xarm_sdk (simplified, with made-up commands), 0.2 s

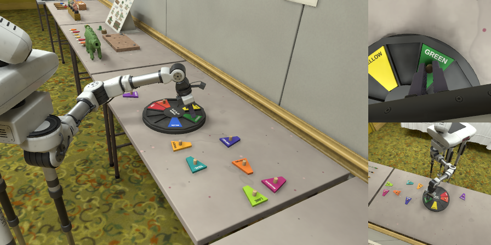R 702 444 45, 33 11 -94, 33 -94 0, 12. Base. Camera 766 -713 715, -8 85 -53, 99 11 4
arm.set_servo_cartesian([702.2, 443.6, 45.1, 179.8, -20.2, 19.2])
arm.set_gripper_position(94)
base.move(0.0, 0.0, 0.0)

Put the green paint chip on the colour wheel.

arm.set_gripper_position(241)
